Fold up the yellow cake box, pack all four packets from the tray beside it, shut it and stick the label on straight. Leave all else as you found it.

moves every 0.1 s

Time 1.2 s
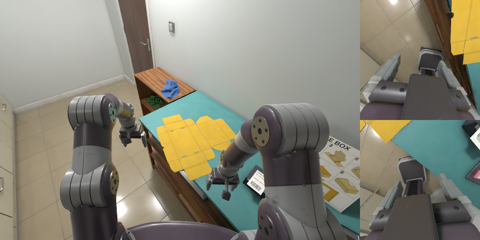C544 R546671319500600499600500497094e548548294 L444664372501600499600499498094e450562318

R500499499 L500499499
B500502498
B502508493
B504515486
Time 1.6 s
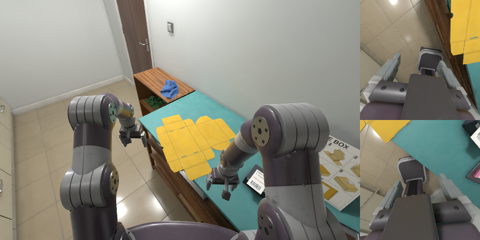C544 R546671319500600499600500497094e547548294 L443664372500600499600500498094e449562318

B506523479
B508530472
B510537466
B511544460
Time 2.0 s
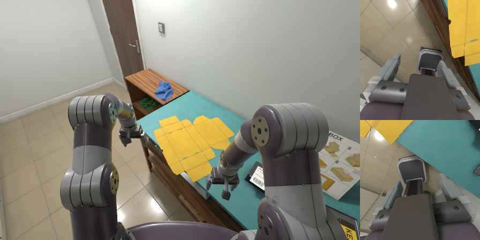C544 R546671319500600499600500497094e549548294 L444664372500600499600500498094e450562317

B513550454
B515555449
B517559446
B518563442
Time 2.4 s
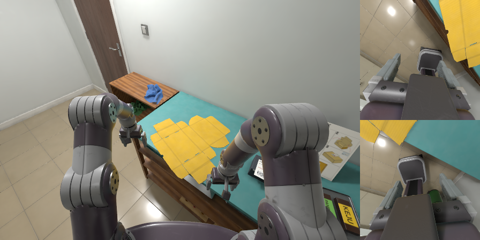C544 R546671319500600499600500497094e550548294 L444664372500600499600499498094e451562317

B519566439
B520568437
B520568436
B520569436
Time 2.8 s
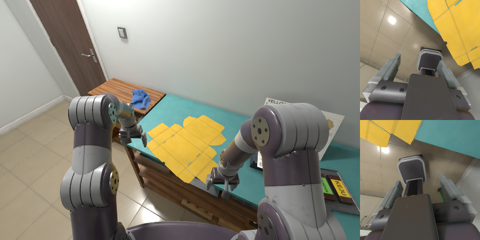C544 R546671319500600499600500497094e551548294 L444664372501600499600499498094e452562317

B520569437
B520567438
B519565439
B518562442
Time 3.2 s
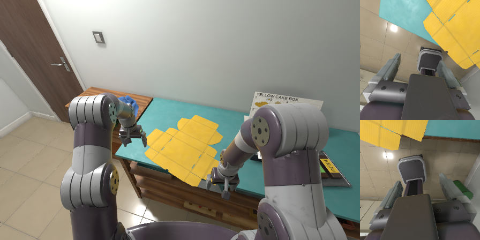C544 R546671319500600499600500497094e551548294 L444664372501600499600499498094e452562317

B517559446
B515554450
B513549455
B512543460
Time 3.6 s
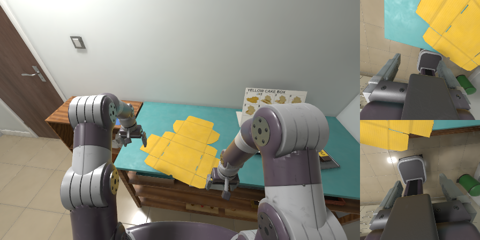C544 R547671319500600499600500497094e551548294 L444664372501600499600499498094e452562317

B510536466
B507529473
B505522480
B504515487
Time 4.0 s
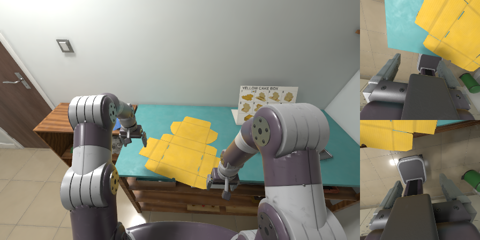C544 R547671318500600499600500497094e550548293 L444664372501600499600499498094e451562318

B502507494
hold
R502500499
hold
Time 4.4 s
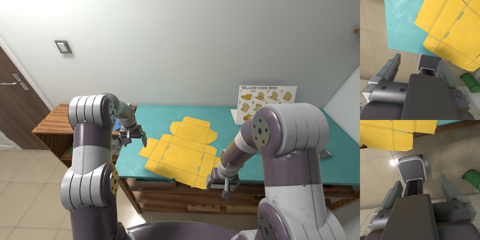C544 R546671319500600499600500497094e548548294 L444664372501600499600499498094e449562318

hold
hold
R509493524504504499477 L502498513504504499475
R519487549508508499460 L505496527507508499460
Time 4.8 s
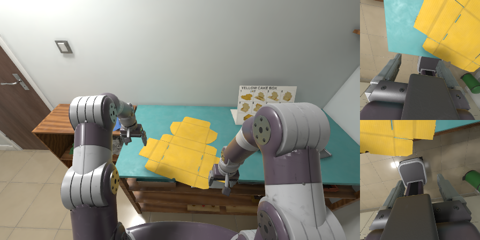C544 R549669326501600503600499493067e549548294 L445663376502600503600499494074e450562319

R524485559509510499464 L507494535509511499460
R524485560509511498469 L508494539511512499461
R524485559509511497500 L509492543512513498500
R523484559510510497477 L510491547512513498479
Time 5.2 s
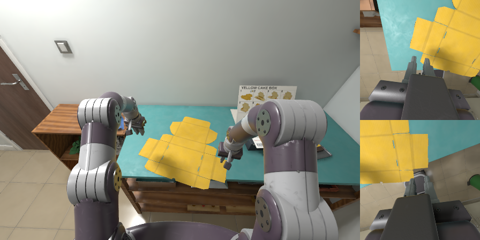C544 R558663351504599515598499478009e553550299 L448661393505598517597499476005e450567323

R523484559510510498500 L510491550510510498500
R522485555509509498500 L509492549507507499500
R515490535506506498500 L506495532
L502498511
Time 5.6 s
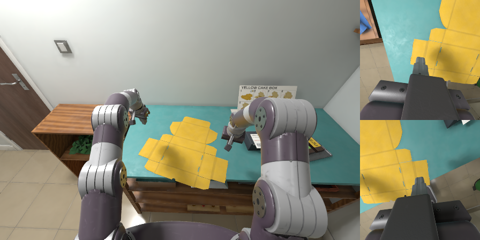C545 R565659369508597523595500468000e555554305 L451659409508597523595500467000e450578329

hold
hold
R500499499501500500500
hold
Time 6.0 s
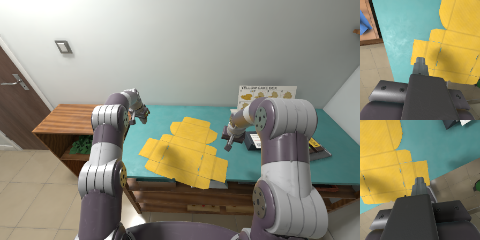C544 R565658370509597524595500468000e556554306 L451659410508597524595500468000e451578330

R500502500 L501502500
R500506499e500508501 L501506499e500508501
R500513498e500515501 L500513498e500516500
R500520499e500522502 L500520498e500522501
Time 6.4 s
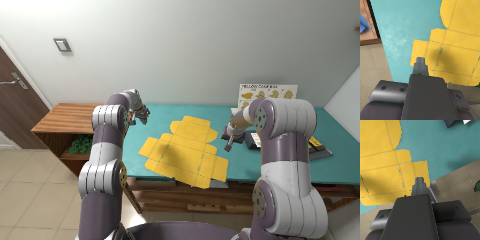C544 R565659370509597524595500468000e556553306 L451659409508597524595500468000e451577330

R500525499e501524504 L500524499e500524502
R500522499e500522503 L500522499e500523502
R500519499e500521501 L500519499e500522501
R500517499e500520501 L500517499e500521500
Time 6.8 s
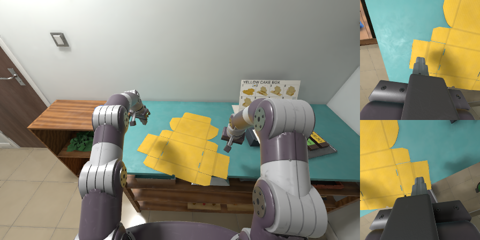C544 R565660370509597524595500468000e556554306 L451660409508597524595500468000e451578330

R500519499e500521502 L500519498e500522501
R500519499e500521501 L500518499e500521501
R500518499e500520501 L500518499e500520501
R500517499e500518501 L500517499e500520501
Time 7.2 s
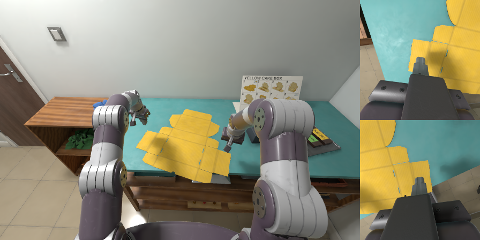C544 R565661370509597524595500468000e556554306 L451661409508597524595500468000e451578331

R500516499e500518501 L500517498e500520500
R500512499e500517498 L500512499e500518499
Re500511498 Le500512499
hold
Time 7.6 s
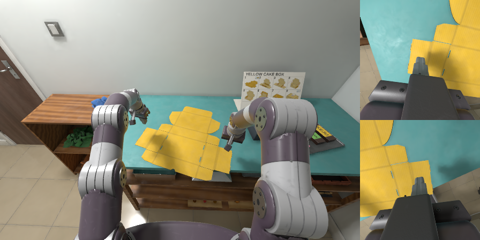C544 R565658370509597525595500468000e556554305 L451658409508597524595500468000e451578330

hold
hold
hold
R505514514506500498500 L507512514506500498500
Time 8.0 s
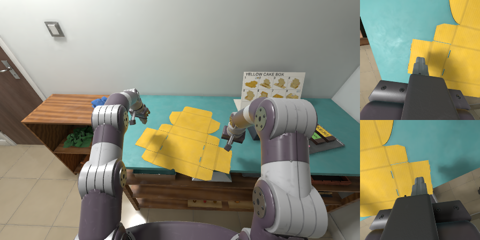C544 R566659371509596526595500468000e556554306 L451659410509596525595500468000e451578330

R510528529511500496500 L513524528512500496500
R512535537513500496500 L516530535514500495500
R512534536514500496500 L515530534514500495500
R509537527512500497500 L512534526512500496500
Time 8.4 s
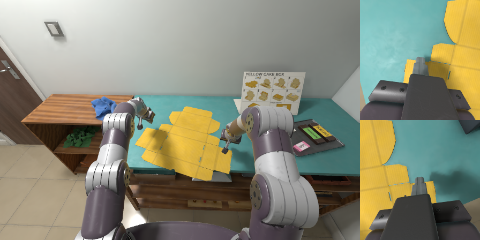C545 R570674385515590542595500467000e557567315 L457672424515589542595499468000e452591335

R505537517509500498500 L508535517509500498500
R503528509 L504528509505500499500
R501516503 L501516503
R501507500 L500507499
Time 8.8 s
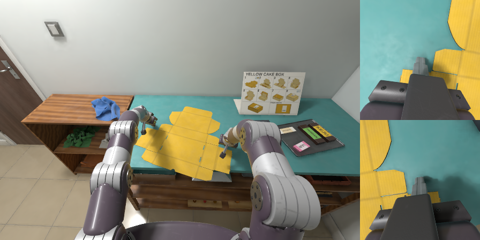C544 R571686389516587546594501467000e557582316 L459683428516587547595500467000e452602338

R500501499
hold
hold
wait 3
R500498498 L500498498
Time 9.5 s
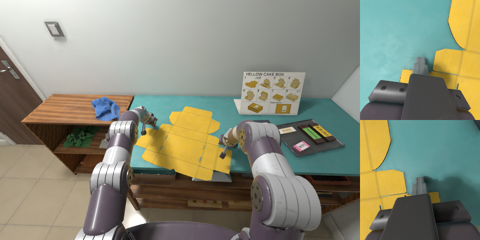C544 R571686389516587547595501467000e557582316 L459683428516587547595500468000e452602338

hold
hold
hold
R500500499
R500501499 L500501498
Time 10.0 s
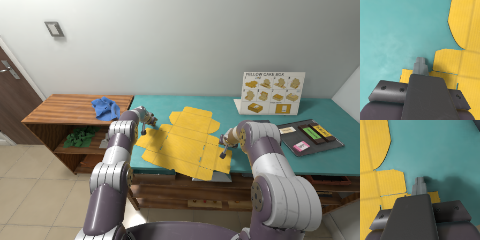C544 R571685389516587547595501467000e557582316 L459683428516587547595500468000e452602338

R500502499 L500502498
R500503499 L500502499
R500504499 L500502500
L500502500
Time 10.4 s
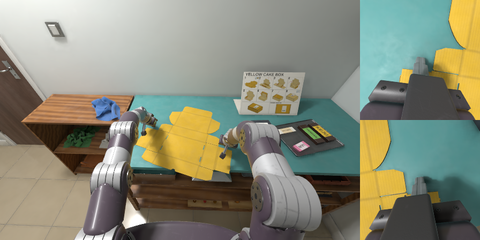C544 R572686389516587547594501467000e558583317 L459684428516587547595500468000e452603338

R500504499500500500500 L500503499
L500503499
L500503499
R500503499 L500503500
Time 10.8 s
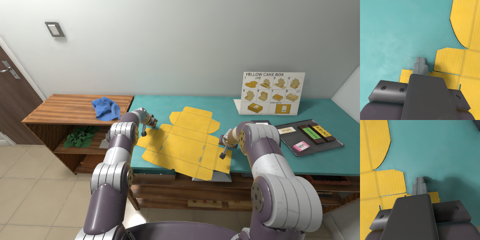C544 R572686389516586548594500467000e557583316 L459685428516587547595500467000e452604339

L500503499
hold
hold
R499503498498499500500 L499503492499499500500
R498503495496496500500 L495504480497497500500
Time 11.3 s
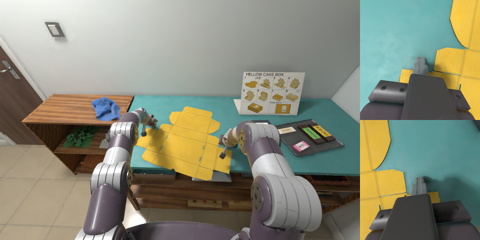C544 R571686389516587547595500468000e557583317 L458685428516586548595500468000e452603338

R496503491495494501500 L492504468495495501500
R496503489495494501500 L490504460493494501500
R495503487494494501500 L491503460493494501500
R494503487493494501500 L490502461492494501500
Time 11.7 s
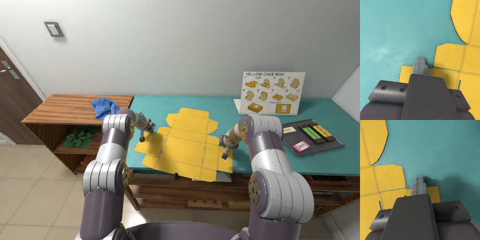C544 R570686387511590543597499476000e558578321 L455685415511589544597499476000e451590334

R494503488494494501500 L491501464492494501500
R495503488494494501500 L491501465493494501500
R495503488494494501500 L492500464493495501500
R495503488494494501500 L492499465494495501500
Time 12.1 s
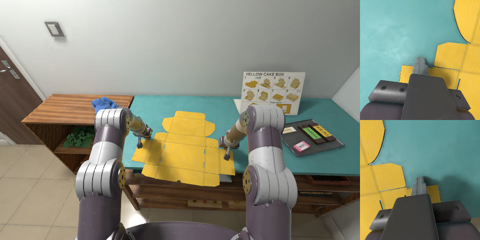C544 R569686383507593537599498484000e560573324 L452686400507593536599499485000e451581330

R495503488493494502500 L492499466494494501500
R494503488493494502500 L492499467495494501500
R495503489494494501500 L492500467495494501500
R495503489494494501500 L492500467494494501500
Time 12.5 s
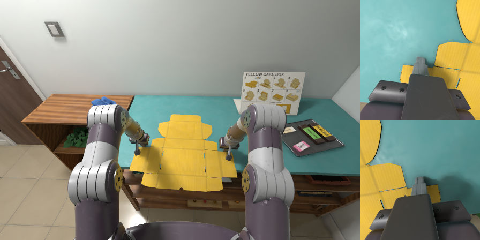C544 R567686380503595530600499493000e560573324 L448686386503595530600499493000e450575326

R496503491495495501500 L494499474495495501500
R498502494 L497500486
hold
hold
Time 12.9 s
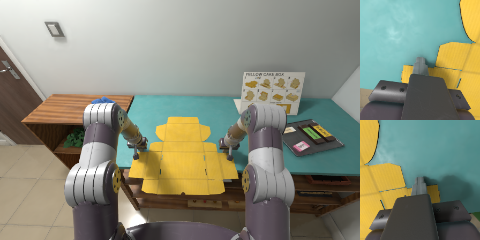C544 R566686378501596526600500497000e560572324 L447686379500597526600500498000e450572325

hold
hold
L500501499
L500502499
L500503499
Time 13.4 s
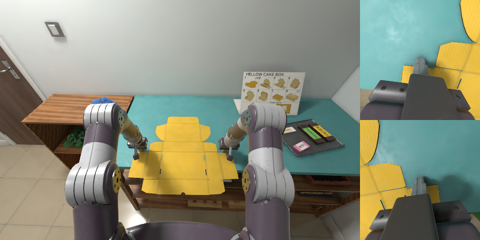C544 R566686378501596526600500497000e560573325 L447686380500597526600500498000e450573325

hold
hold
R500495500 L500495501
R498487500499499500514 L500487500500501500500
R489476492499499500500 L502476482500506502500
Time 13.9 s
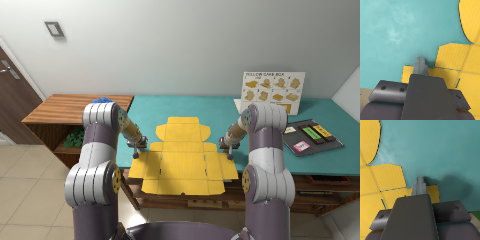C545 R566684378501597525600500498002e560571323 L447684380500597526600500497000e450571323

R477472480498499501538 L504473460501512505500
R461480476497499501500 L511483451501521507500
R447491479497499500526 L517495452500527508500
R444499483497500500500 L518502458500528508500
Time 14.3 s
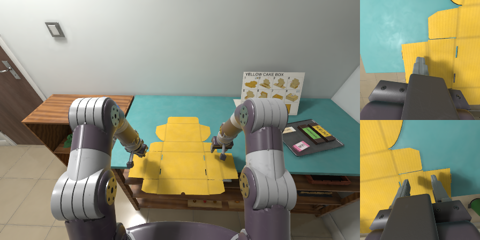C544 R551676371500597523600500499066e551562318 L451677363499596527595510470000e453560314

R446500484496500500525e481498497 L518503461500528507500e509490491
R446500483496500501500 L520502459500528507500e510491491
R442500482497500501503 L521502456500530508500e513492490
R453510484 L521501454501531509500
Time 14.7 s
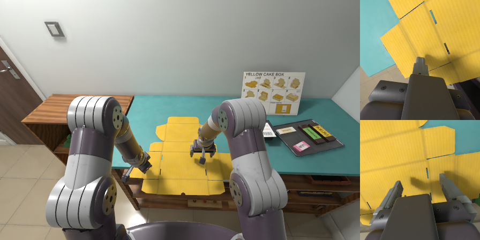C544 R528676363500598518600500499094e537561315 L459678345500596528572520434000e458556308

R474526491499500501500 L521501454501531509500
R490530496e492514510 L522502454501531509500e519498485
R498521499e497511508 L522503455501531510500e520501479
R500512499e499506505 L521502454501531510500e521502475
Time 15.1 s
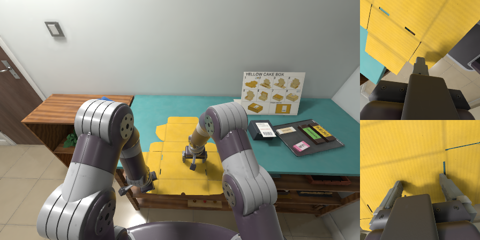C544 R521686361500599516600500498093e531568319 L468679326500595530532529410000e467554301

R500509499500499500500e500504504 L521502454500531509500e521502472
R500511499 L516502466500523506500e517502478
L507501486500510502500e507501490
L502501498e501500497
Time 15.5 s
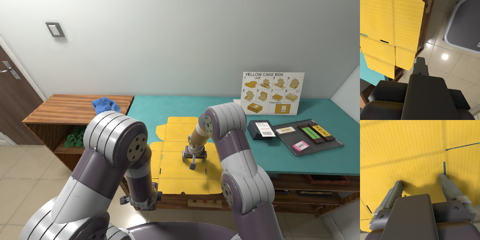C544 R521686362500599517600500499093e531568321 L474679313500595532499532405000e473555295

Le499499499
L500500501499500500500
hold
L503503500
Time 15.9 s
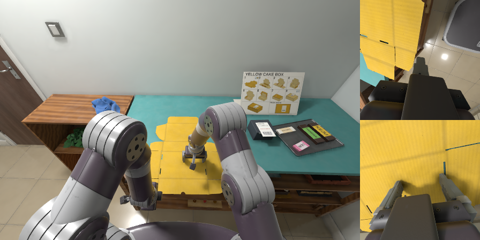C544 R521685362500599517600500499093e531568320 L474679313501595531499531405000e473555295

L514516497
L522529496
L519535500
L512536507
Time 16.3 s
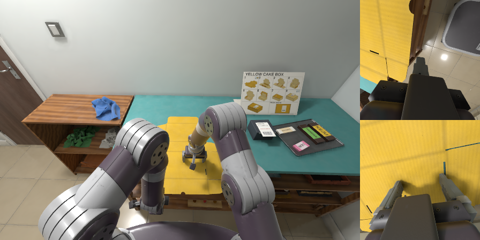C544 R521685362500599517600500499093e531568320 L481690312500595531499531405000e484566300

L505535512
L501531514
L500518512
L500503509
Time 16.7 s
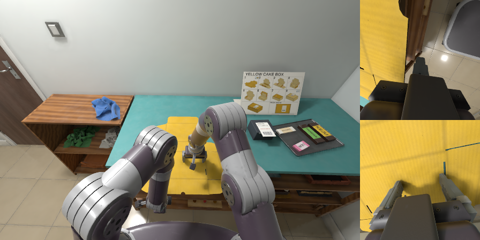C544 R521685362500599516600500499093e531568320 L482702317500595531499531405000e487579308

L500487505
L500476503
L500474503
L500476504
